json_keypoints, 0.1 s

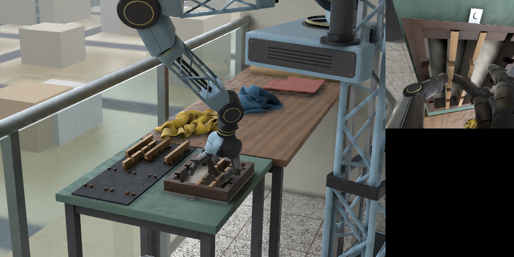R 463 -77 41, 24 -21 -95, 94 28 18, 5, tips 0 -15 175, 30 95 176, 0 13 177, -30 95 176. Camera -655 1460 856, 59 -74 -32, -78 -63 0
{"arm": {"points": [433.4, -51.4, 154.8, 450.9, -80.0, 38.9, 474.4, -73.1, 43.4], "thumb": [0.0, -15.0, 175.0], "index": [30.3, 94.7, 176.0], "middle": [0.0, 13.2, 177.0], "ring": [-30.3, 94.8, 176.4]}}

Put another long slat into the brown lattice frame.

{"arm": {"points": [434.9, -51.0, 151.4, 453.5, -78.6, 35.7, 472.4, -73.1, 39.2], "thumb": [0.0, 10.0, 161.2], "index": [30.3, 94.5, 175.9], "middle": [0.0, -25.8, 154.1]}}
